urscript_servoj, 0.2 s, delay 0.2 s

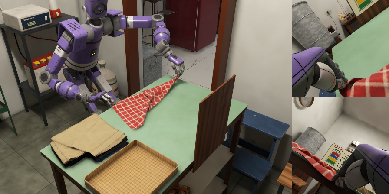R joints 7 34 -1 112 21 14 9, 484 -244 799, 84 23 -50, 48 13 87, 0, tips 13 44 124, 22 51 126, 4 60 124, -12 49 122. L joints 122 51 -105 100 35 -50 76, 653 207 873, 27 0 -96, -96 0 -27, 0, tips 14 -44 124, 22 -51 126, 6 -50 127, -12 -47 122. Torso joints 352. Base. Camera 1591 -1178 1766, -56 63 -54, 75 66 -2
servoj([0.1211, 0.5889, -0.0225, 1.9465, 0.3599, 0.2504, 0.1624]) # right
rq_move(255) # right
set_thumb([0.013, 0.044, 0.124]) # right
set_index([0.022, 0.051, 0.126]) # right
set_middle([0.004, 0.060, 0.124]) # right
set_ring([-0.012, 0.049, 0.122]) # right
servoj([2.1217, 0.8833, -1.8252, 1.7467, 0.6025, -0.8665, 1.3250]) # left
rq_move(255) # left
set_thumb([0.014, -0.044, 0.124]) # left
set_index([0.022, -0.051, 0.126]) # left
set_middle([0.006, -0.050, 0.127]) # left
set_ring([-0.012, -0.047, 0.122]) # left
set_torso([0.352])
set_base([0.000, 0.000, 0.0000])

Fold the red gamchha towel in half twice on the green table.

servoj([0.1210, 0.5901, -0.0172, 1.9554, 0.3629, 0.2384, 0.1644]) # right
set_thumb([0.019, 0.077, 0.105]) # right
set_index([0.018, 0.027, 0.114]) # right
set_middle([0.004, 0.051, 0.121]) # right
set_ring([-0.012, 0.048, 0.122]) # right
servoj([2.1216, 0.8833, -1.8252, 1.7469, 0.6012, -0.8667, 1.3254]) # left
set_thumb([0.020, -0.078, 0.105]) # left
set_index([0.019, -0.030, 0.115]) # left
set_middle([0.005, -0.037, 0.119]) # left
set_ring([-0.012, -0.046, 0.122]) # left
